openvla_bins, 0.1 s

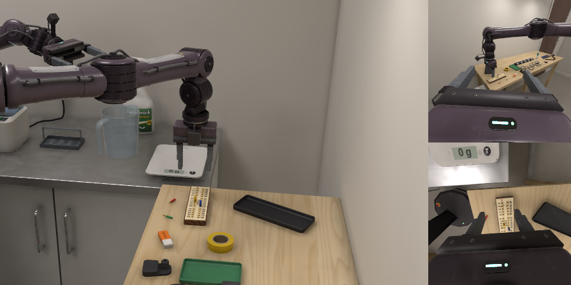R -52 60 1544, -3 91 41, 100 6 -5, 66. L -356 -228 1600, 77 34 -54, -64 35 -69, 110. Camera 1638, 3 -92 -40

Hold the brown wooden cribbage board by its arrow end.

128 127 129 128 128 128 152 128 128 128 128 128 128 255
